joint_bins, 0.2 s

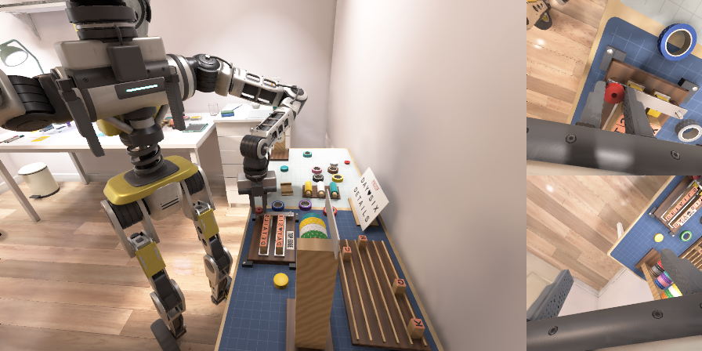R joints 123 34 -95 102 -60 98 -112, 387 -115 410, 0 0 -100, 0 100 0, 110. L joints 59 51 -91 124 59 -80 34, 311 171 58, 0 0 -100, 66 75 0, 23. Torso joints 476. Base. Camera 755 -224 526, -63 59 -51, 71 70 -5

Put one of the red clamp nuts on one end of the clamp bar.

128 128 128 128 128 128 128 255 134 128 121 128 130 131 69 0 128 128 128 128
